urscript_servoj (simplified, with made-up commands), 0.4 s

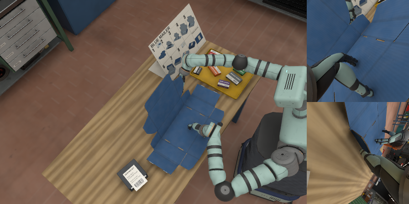R joints 97 34 -46 44 120 -78 -107, 773 -76 82, 77 25 -59, -53 76 -37, 25, tips 47 87 62, 24 120 82, 4 129 86. L joints 80 65 -55 119 81 -86 78, 554 135 16, -1 1 -100, -93 35 2, 81, tips 13 8 103, 18 -89 104, 4 -84 106. Torso joints 106. Base. Camera 462 708 1423, 25 -42 -87, -93 -34 -10
right: servoj([1.6853, 0.5977, -0.8029, 0.7612, 2.0957, -1.3663, -1.8722])
right: rq_move(176)
right: set_thumb([0.047, 0.087, 0.062])
right: set_index([0.024, 0.120, 0.082])
right: set_middle([0.004, 0.129, 0.086])
left: servoj([1.3934, 1.1286, -0.9657, 2.0807, 1.4222, -1.4959, 1.3652])
left: rq_move(0)
left: set_thumb([0.013, 0.008, 0.103])
left: set_index([0.018, -0.089, 0.104])
left: set_middle([0.004, -0.084, 0.106])
set_torso([0.106])
set_base([0.000, 0.000, 0.0000])

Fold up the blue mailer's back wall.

right: servoj([1.7007, 0.5734, -0.7979, 0.7020, 2.0999, -1.3739, -1.9018])
right: rq_move(177)
right: set_index([0.023, 0.120, 0.082])
right: set_middle([0.003, 0.129, 0.085])
left: servoj([1.3918, 1.1073, -0.9840, 2.0362, 1.4523, -1.4971, 1.3378])
left: rq_move(1)
left: set_thumb([0.013, 0.007, 0.103])
left: set_middle([0.003, -0.102, 0.105])
set_torso([0.105])
